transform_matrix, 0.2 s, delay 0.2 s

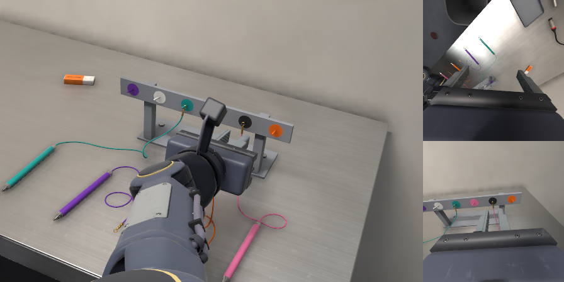R 651 162 94, 69 69 -21, 71 -71 -1, 20. L 380 336 294, 0 0 -100, 0 100 0, 110. Camera 355 -389 501, 36 76 -55, 92 -37 8
right matrix: 0.152 0.706 0.691 0.651 0.144 -0.708 0.692 0.162 0.978 -0.005 -0.209 0.094; gripper: 0.020
left matrix: -1.000 0.000 -0.002 0.380 0.000 1.000 -0.002 0.336 0.002 -0.002 -1.000 0.294; gripper: 0.110

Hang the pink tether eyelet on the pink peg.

right matrix: 0.143 0.707 0.693 0.666 0.150 -0.707 0.691 0.180 0.978 0.005 -0.208 0.088
left matrix: -1.000 0.000 -0.001 0.380 0.000 1.000 -0.001 0.336 0.001 -0.001 -1.000 0.294
